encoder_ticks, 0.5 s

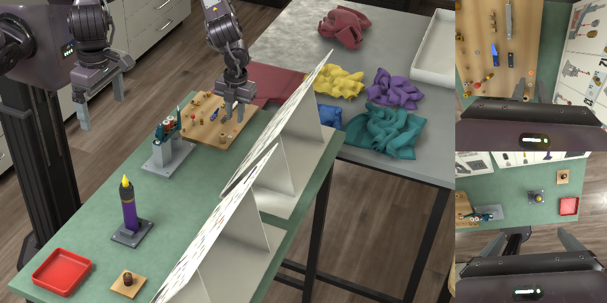R joints 164 36 -146 101 -85 51 128, 442 -288 328, 0 0 -100, 0 -100 0, 110. L joints 113 21 -128 83 -64 25 -119, 555 145 67, -1 1 -100, 100 0 -1, 24. Torso joints 750. Base. Camera 1134 -1083 1047, -34 69 -63, 90 44 0
3911,2456,392,3192,1087,2631,3508,110,3337,2285,596,2995,1319,2330,691,24,750,0,0,2048

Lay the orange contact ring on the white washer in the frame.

3911,2456,392,3193,1087,2631,3508,110,3279,2295,617,2975,1319,2282,673,24,751,0,0,2048
